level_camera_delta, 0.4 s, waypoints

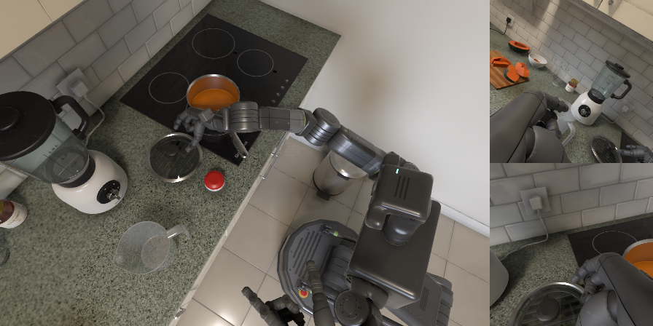R -144 657 383, -58 74 -34, -51 0 86, 48, tips 15 4 124, 15 89 125, 6 44 75, -10 40 66, -22 39 60. L 87 454 -4, -34 38 86, 94 4 35, 72, tips 15 12 123, 16 -105 124, 6 -44 75, -10 -40 66, -22 -39 60. Camera 775, 6 91 42, 100 -6 0

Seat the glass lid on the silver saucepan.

R477531487500500502488t500508500i500494500m500500500r500500501l500500500 L500500500500500500499t500500500i500500500m500500500r500500500l501500500
